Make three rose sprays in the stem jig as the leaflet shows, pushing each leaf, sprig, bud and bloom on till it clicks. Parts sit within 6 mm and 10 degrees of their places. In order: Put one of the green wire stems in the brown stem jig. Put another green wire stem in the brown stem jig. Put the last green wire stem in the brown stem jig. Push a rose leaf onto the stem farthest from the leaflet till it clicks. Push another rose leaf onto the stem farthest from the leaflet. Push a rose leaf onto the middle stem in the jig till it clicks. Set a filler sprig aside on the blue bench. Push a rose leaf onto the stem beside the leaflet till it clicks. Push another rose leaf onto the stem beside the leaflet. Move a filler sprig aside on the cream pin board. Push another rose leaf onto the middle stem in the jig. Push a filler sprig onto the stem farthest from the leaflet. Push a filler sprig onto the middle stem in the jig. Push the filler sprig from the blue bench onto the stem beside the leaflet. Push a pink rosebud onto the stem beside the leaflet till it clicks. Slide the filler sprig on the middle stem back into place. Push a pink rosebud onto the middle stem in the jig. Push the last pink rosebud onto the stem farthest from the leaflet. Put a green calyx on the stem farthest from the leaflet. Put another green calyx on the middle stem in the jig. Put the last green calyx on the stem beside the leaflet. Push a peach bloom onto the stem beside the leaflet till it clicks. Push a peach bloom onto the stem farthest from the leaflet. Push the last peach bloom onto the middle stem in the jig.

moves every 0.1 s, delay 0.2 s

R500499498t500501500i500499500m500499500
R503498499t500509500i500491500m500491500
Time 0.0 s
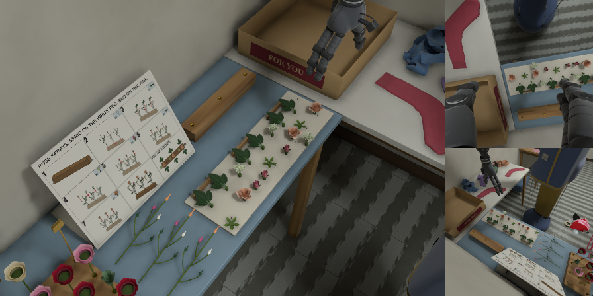C552 R578716500499600500424500435152t500408677i515590678m485590678e681599517

R507497499t500512500i500488500m500488500
R508497499t500511500i500489500m500489500
Rt500509499i500490499m500490499
Rt500507499i500489499m500489499
Rt500506500i500489500m500489500
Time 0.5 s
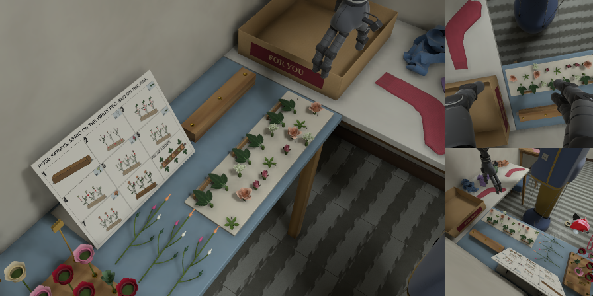C552 R580716500499600500424500435128t500423677i515574678m485574678e684599517

Rt500506500i500488500m500488500
Rt500507500i500488500m500488500
Rt500508500i500488500m500488500
R500497497t500508500i500488500m500488500
R500497497t500509500i500488500m500488500
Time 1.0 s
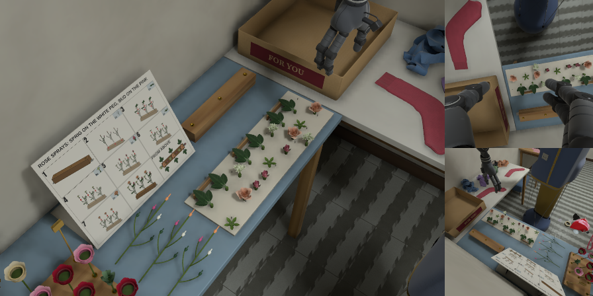C552 R580716500499600500424500435103t500432677i515558678m485558678e684599517

Rt500509500i500488500m500488500
Rt500509500i500488500m500488500
Rt500509500i500488500m500488500
Rt500510500i500488500m500488500
Rt500512500i500488500m500488500
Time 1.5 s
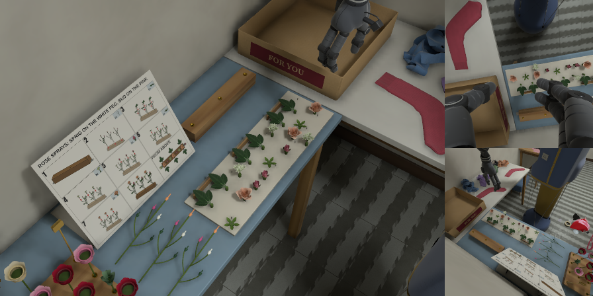C552 R580715500499600500424500435073t500446677i515540678m485540678e684599517

Rt500512500i500488500m500488500
R500499498t500512500i500488500m500488500
R500500497499500501500t500512500i500490500m500490500
R499500495t500512500i500495500m500495500
R499501495498500502500t500512500i500496500m500496500e506512507
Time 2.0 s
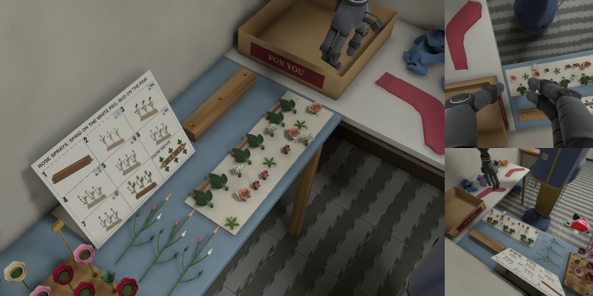C552 R580715499499600499424499435038t500463677i515523678m485523678e684599517

R499501493497499502500t500512500i500498500m500498500e508516509
R500502493496499503500t500505498i500494498m500494498e512521511
R500502492495500503500t500502500i500499500m500499500e513521511
R500502492495500504500t500505499i500497499m500497499e515523511
R500502492494500504500t500512497i500493498m500493498e517526512
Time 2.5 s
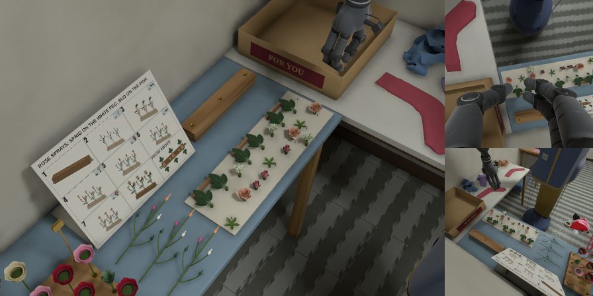C552 R580717497495600494425492435019t500476676i515517677m485517677e689606521

R500502492494500505500t500499500i500501500m500501500e519529512
R501501492493500505500t500498501i500503501m500503501e522531512
R503500492493501505500e524534512
R504500494493501506500i500503501m500503501e527535511
R505499496493501507500e529536509
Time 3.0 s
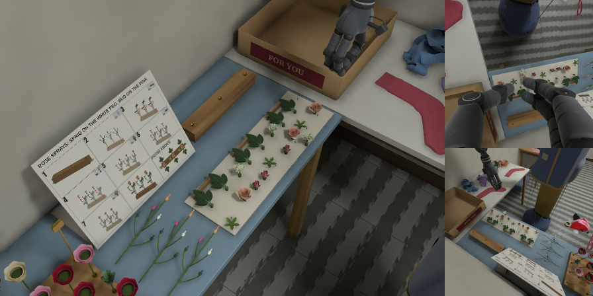C552 R580718493487598482426479437017t500479676i515518678m485518678e698620527

R506499497493502507500e531537507
R508498498493502506500e532538506
R510497500493502507500e534537503
R511497502493503507500e537536501
R514497503494504507500e537536498
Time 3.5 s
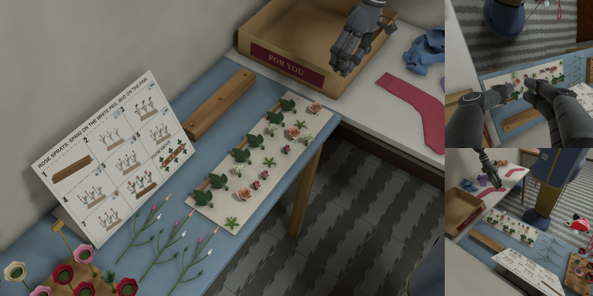C552 R584717493475592471427462442018t500479676i515519678m485519678e713638531

R516496505495504507500e539537496
R517495507495504507500e539533493
R519495508495504506500e539529491
R520495509496505506500e540530489
R522495510497505506500e540527486
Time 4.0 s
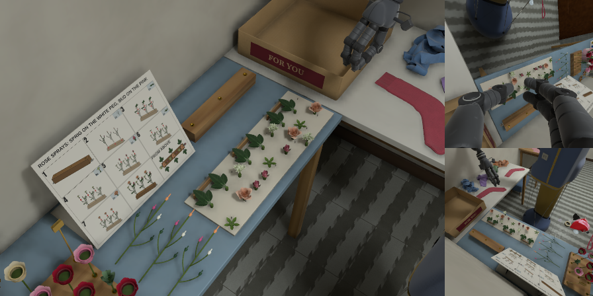C552 R592716496462586465429449452018t500479676i515519678m485519678e733654529

R524496511497505505500e540525485
R525495512497505505500e539521482
R526495512498505504500e539517482
R526494511499506504500e537515479
R526494510500506503500e535513480
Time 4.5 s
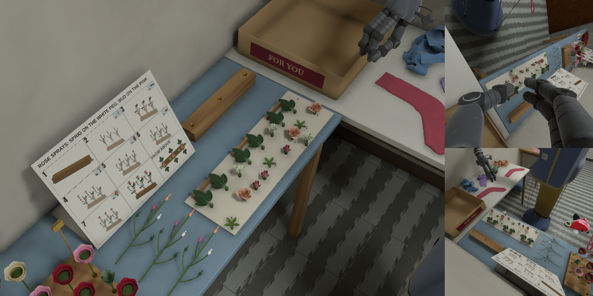C552 R606713504450579465430440462018t500479676i515519678m485519678e753666521

R526495510500505503500e534510479
R525494510500504502500e532506479
R524494509500505502500e529504479
R524494508501505502500e528504479
R524495507501504501500e526501479
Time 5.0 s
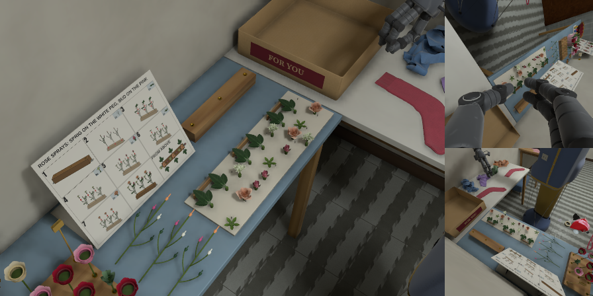C552 R619710510443577470430436469018t500479676i515519678m485519678e769670512

R525499507501504501500e527503478
R522496506501504501500e523504481
R517493504502503500500
R514496503502502500500
R511495502501502500500
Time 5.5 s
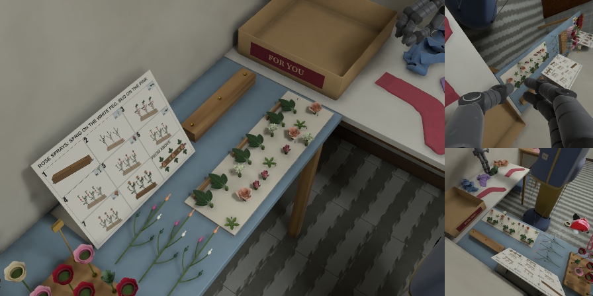C552 R630709514441577476429436472018t500479676i515519678m485519678e780670503

R509496501
R507497501501501500500
R505497500501501500500
hold
R501498499
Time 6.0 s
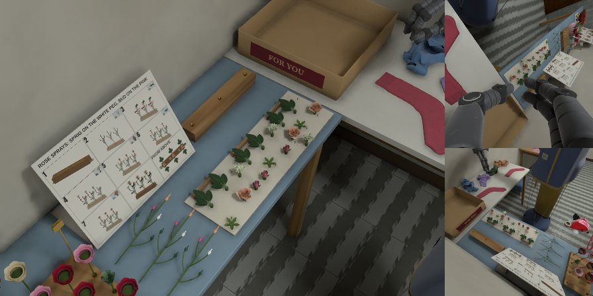C552 R633708516440577478428436473018t500479676i515519678m485519678e785669499

hold
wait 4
R501499498
R503500499500501500500
R506500499
R507500499500501499500
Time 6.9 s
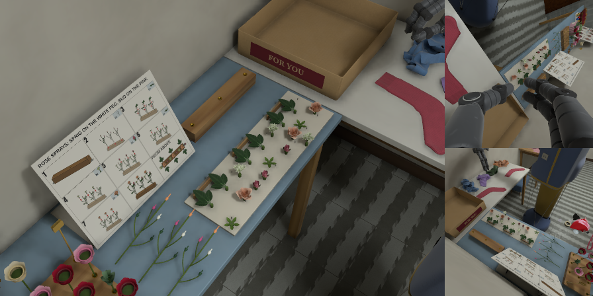C552 R634708516440577478428436474018t500479676i515519678m485519678e786669498

R508501499500501499500
R510502500500502499500
R512502500500502499500
R514502500500502499500
R515502500500502498500
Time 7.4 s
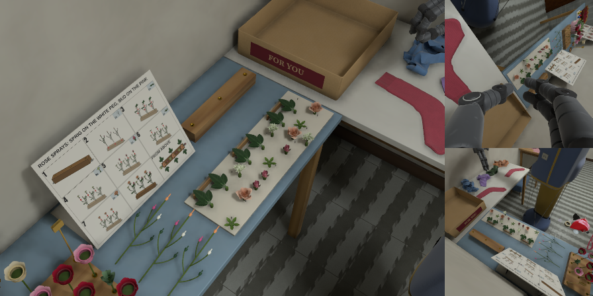C552 R639709517440578480426437476018t500479676i515519678m485519678e790668494

R516502500500502498500
R517502500500502498500e513491484
R518502499500502498500e513488482
R519502499501502497500e513487483
R521501499501503496500e512487483
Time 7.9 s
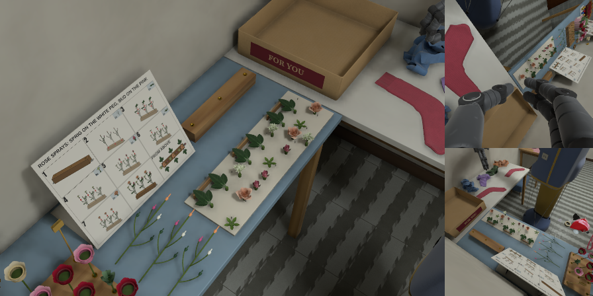C552 R647711518442579482424439478018t500479676i515519678m485519678e795664488

R522499499501503496500e513485482
R522500499501502496500e513484482
R522500499501502496500e512481481
R522500499501503496500e511479480
R522499498501503495500e510477481
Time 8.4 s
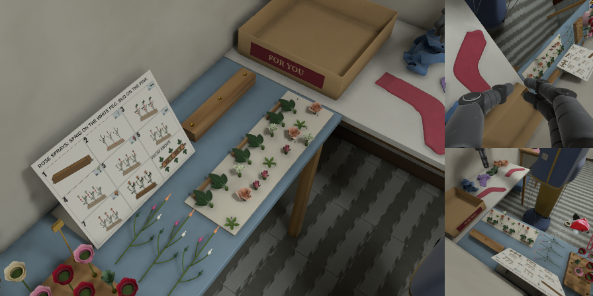C552 R660712519446583486419445481018t500479676i515519678m485519678e801657479

R523497498501502495500e509473480
R522497497502501495500e506473481
R521496497502501494500e507473482
R520495497502502494500e503471483
R520494497502501494500e502470483
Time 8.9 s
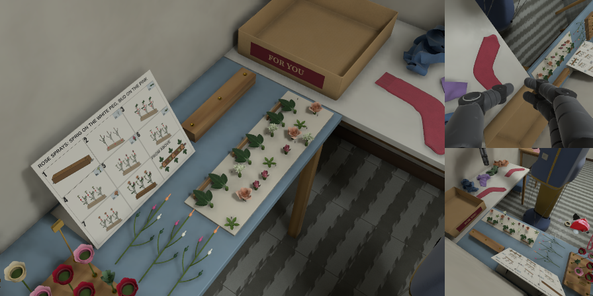C552 R671712519452587490414451483018t500479676i515519678m485519678e806644470

R518493496502501494500e499468484
R517493496502501493500e498466485
R516493496501500493500e497467487
R514492496501499493500e495468489
R512491496502499493500e494468489
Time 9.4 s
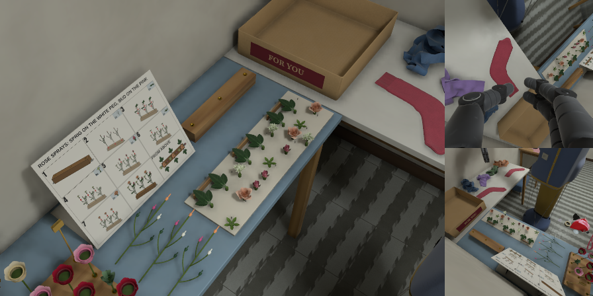C552 R681710518463593494409462483018t500479676i515519678m485519678e805628463

R511491496502499493500e492468490
R510491496502499493500e490468491
R508492496502499494500e489469491
R506492496501499494500e488471494
R505492496501498494500e486472496
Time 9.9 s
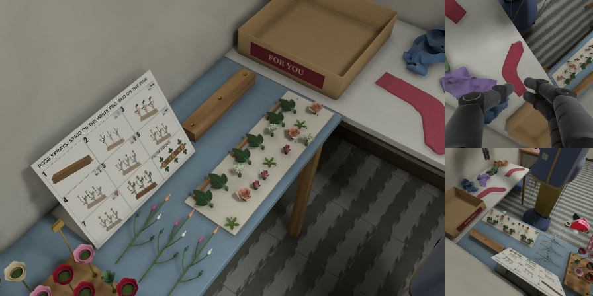C552 R688706517475597497405475480018t500479676i515519678m485519678e800611458

R504492497501498494500e486474497
R503492496501498494500e486476497
R502493496501498494500e486478498
R501493496501498494500e486480500
R500493497501498495500e486482500
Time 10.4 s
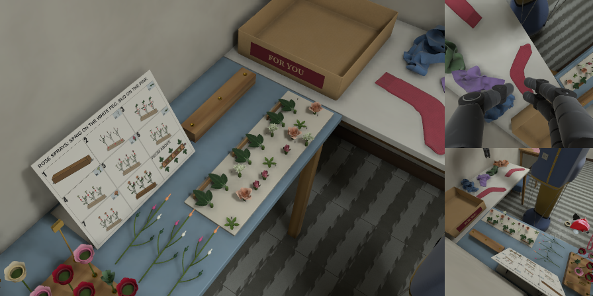C552 R690703516485599498404485477018t500479676i515519678m485519678e792596457

R499494497501498496500e487484500
R499495497501498496500e488486501
R499495497501498496500e489487502
R499496497500498496500e490489502
R498496497500498497500e491491501
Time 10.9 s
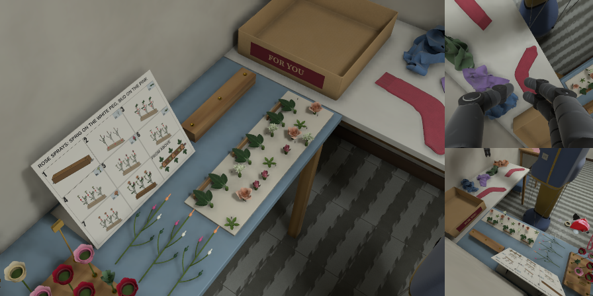C552 R690701515494600499404494473018t500479676i515519678m485519678e784587457

R499497497500498498500e493493501
R499497497501499498500
R499498497
R499498498500499499500
R499498498
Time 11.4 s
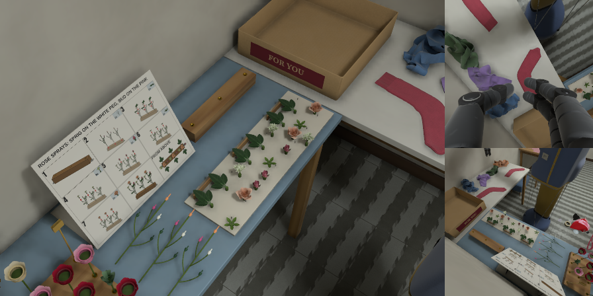C552 R690700514499600500404499470018t500479676i515519678m485519678e780582457

hold
hold
hold
B500500502
B499502507
B497504515
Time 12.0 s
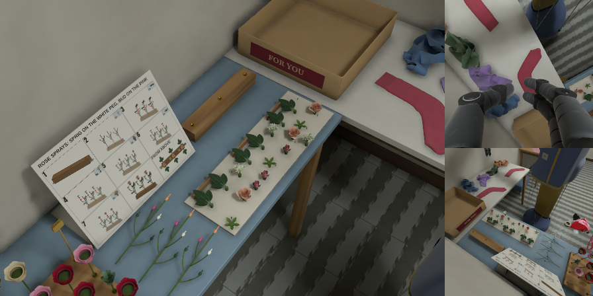C552 R689700514500600500405500469018t500479676i515519678m485519678e779581458

R499498498 B495505524
B493507533
B491509541
B490511548
B489512555
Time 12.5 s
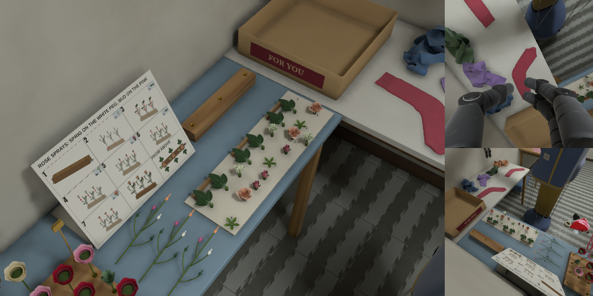C552 R675700513500600500408500462018t500479676i515519678m485519678e767581465

B487513561
B485514567
B485516572
B484517578
B483517580
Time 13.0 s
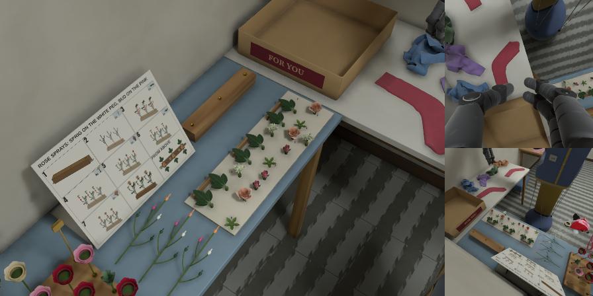C552 R634700502500600500420500440018t500479676i515519678m485519678e736581477

B482518584
B482518585
B481518586
B481518585
B481518585
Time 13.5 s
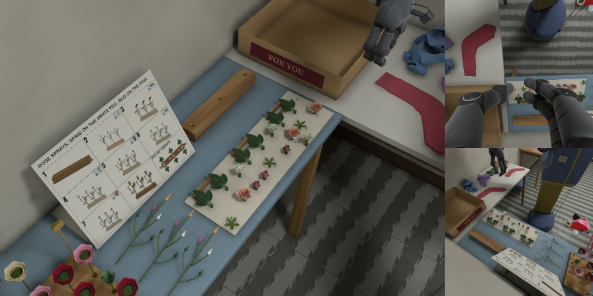C552 R587700475500600500441500419018t500479676i515519678m485519678e693581482

B482518583
B483517580
B484517578
B485516573
B486514568
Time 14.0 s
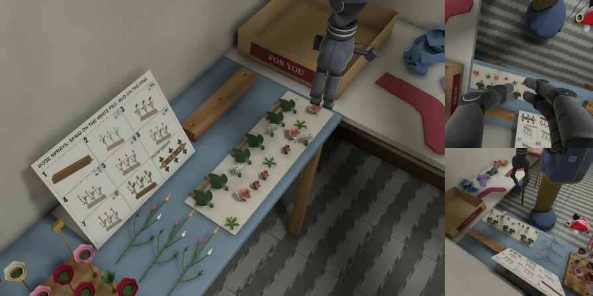C552 R555700439500600500465500406018t500479676i515519678m485519678e651581474

B487513562
B488512555
B489511548
B491509540
B493507534
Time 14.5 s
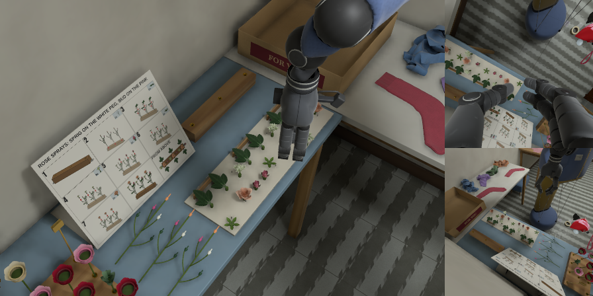C552 R536700404500600500488500401018t500479676i515519678m485519678e623581460

B495506525
B497504516
B499502508
hold
hold
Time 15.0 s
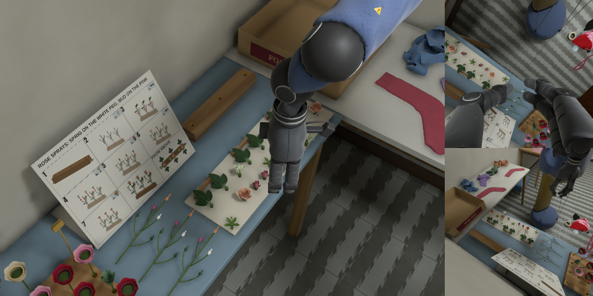C552 R530700388500600500497500400018t500479676i515519678m485519678e613581454

hold
hold
hold
R502502499e500506502
R501510499e500514502
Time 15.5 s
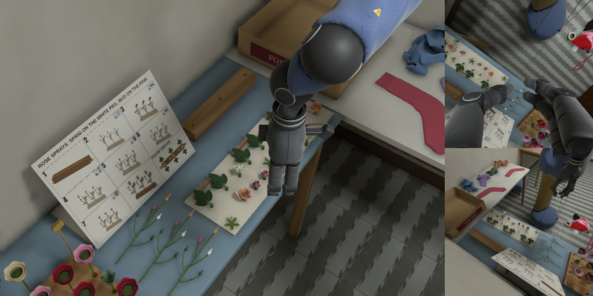C552 R530700388500600500497500400018t500479676i515519678m485519678e613581453

R501518499e499522502
R501524500e498526503
R502525500e498526504
R502522499e498525503
R502519499e499523502
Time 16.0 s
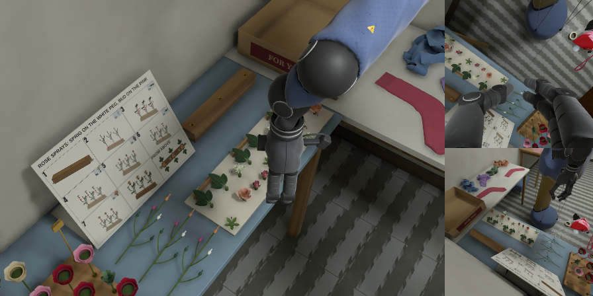C552 R530710388500600500497500400018t500479676i515519678m485519678e612591454

R501517499e500522501
R501512499e503519500
Re503511500
hold
hold
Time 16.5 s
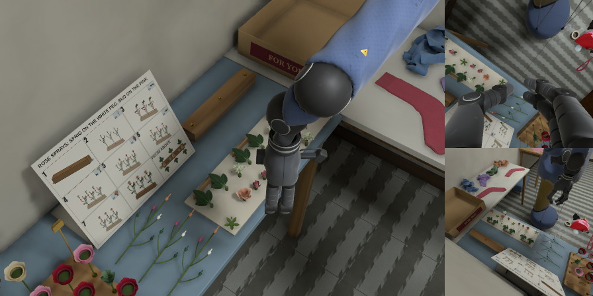C552 R530718388500600500497500400018t500479676i515519678m485519678e613600454

R502499499
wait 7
R501499498
hold
hold
hold
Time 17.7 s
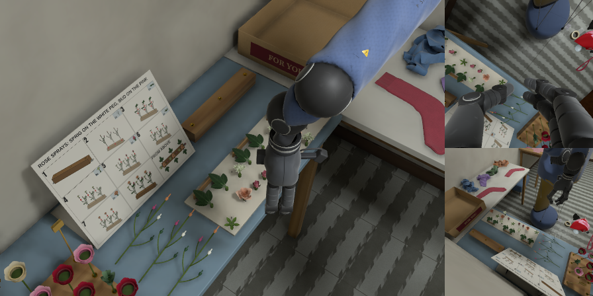C552 R530718387500600500497500400018t500479676i515519678m485519678e613599453

R497505499502496499500
R492512498505492498500
R486518497507489497500e460500487
R483520497508487497500e457500485
R483522498509485497500e456496478
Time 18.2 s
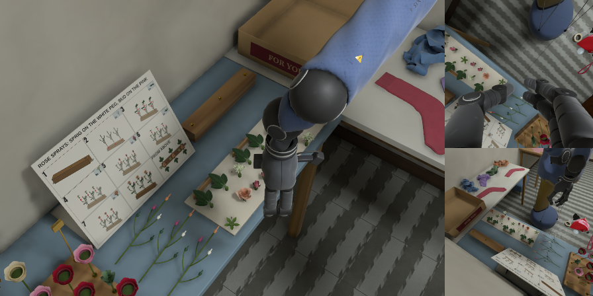C552 R527722387503600506507506400018t500479676i515519678m485519678e603598449

R484522498510485498500e455499477
R483522497510484499500e454501476
R482523498510483499500
R481525498511482500500
R480528497512480501500
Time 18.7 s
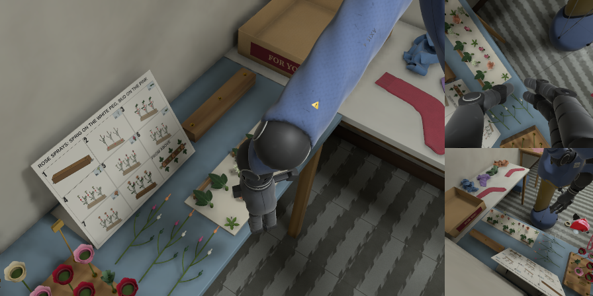C552 R518734387503597522532520407018t500479676i515519678m485519678e579595434

R480530497513479501500
R480533498514478503500
R480535498514478504500e451515460
R482535498513478505500e452529475
R484534499512479505500e456535483
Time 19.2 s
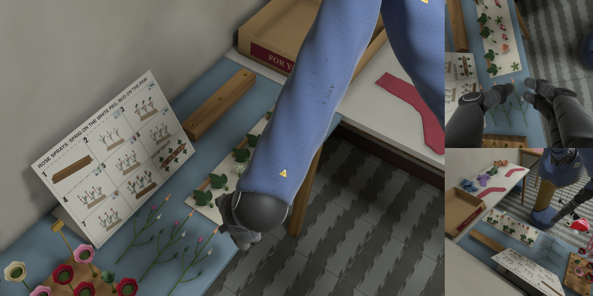C552 R506751386490589544562540433018t500479676i515519678m485519678e554597409

R489527499509483505500e466535494
R494518498506488505500e477531503
R499507499503494503500e488519507
hold
R501498499
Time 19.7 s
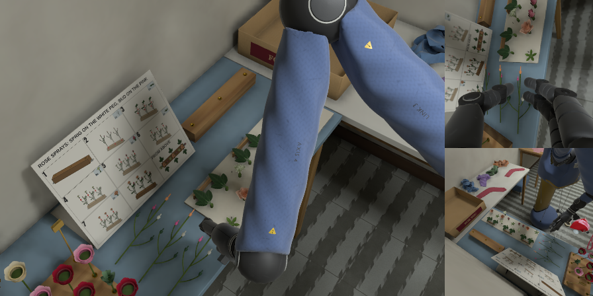C552 R498765385470580552575554461018t500479676i515519678m485519678e538611405

hold
hold
hold
hold
R501499500
R500503502
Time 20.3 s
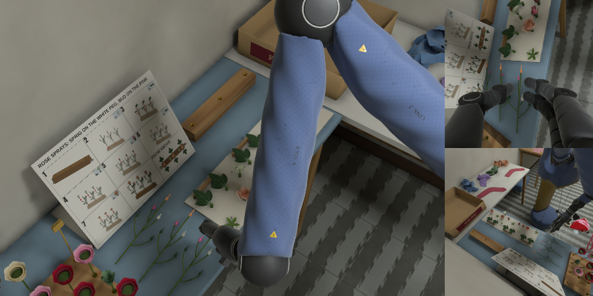C552 R498765385469580552575554461018t500479676i515519678m485519678e538611405

R498509506
R495518511501500501500
R493525514
R493524514
R495518511
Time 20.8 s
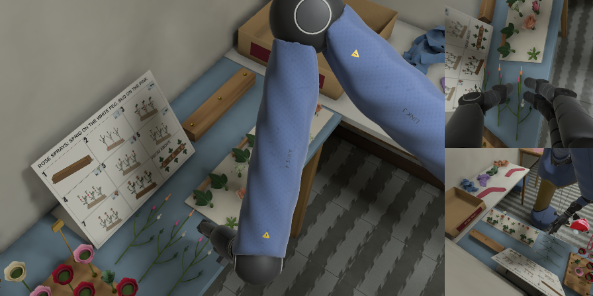C552 R495774390469579553574555462018t500479676i515519678m485519678e534617406

R497513509
R498509507
R499506505
R499503502
R500501500
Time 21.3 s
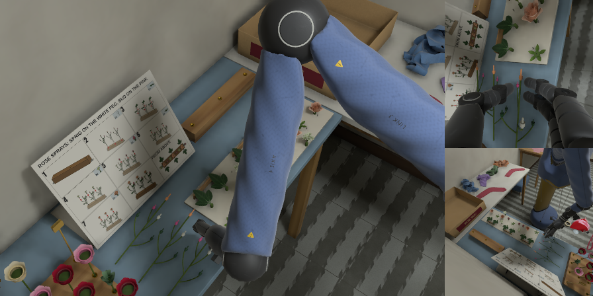C552 R493780394469579553574555462018t500479676i515519678m485519678e532623408

hold
R501498500
hold
hold
hold
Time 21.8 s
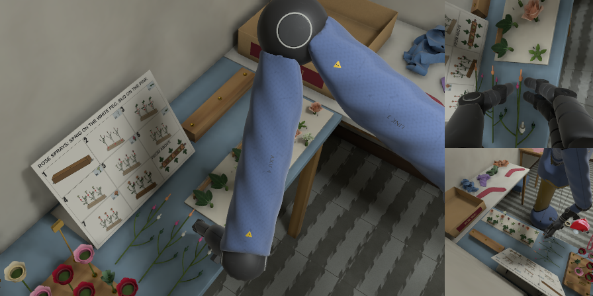C552 R493781395469579553574555462018t500479676i515519678m485519678e532624409

Rt500504500i500495500m500495500
hold
Rt500504500i500495500m500495500
Rt500504500i500495500m500495500
Rt500504500i500495500m500495500
Rt500504500i500495500m500495500
